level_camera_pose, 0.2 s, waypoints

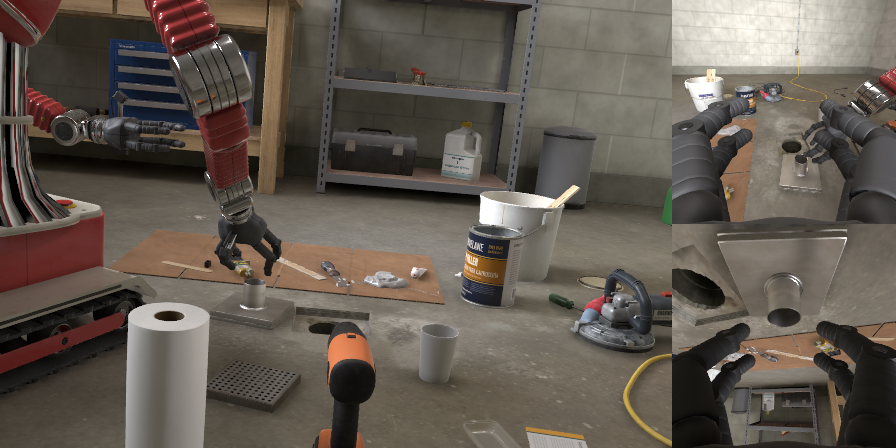R -140 423 1447, 16 79 59, -96 0 27, 65, tips 18 -41 147, 18 40 147, -18 40 147, -18 -40 147. L -347 195 1578, 99 0 -17, -17 0 -99, 69, tips 18 43 147, 18 -42 147, -18 -42 147, -18 42 147. Camera 549, 2 22 98, 100 -9 0
R465606612516579559404500527065t500500500i500500500m500500500r500500500 L413549644599500483483500401069t500500500i500500500m500500500r500500500

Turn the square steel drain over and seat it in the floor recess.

R465608614516579559404500527065 L413549645599500483483500401069t500501500i500499500m500499500
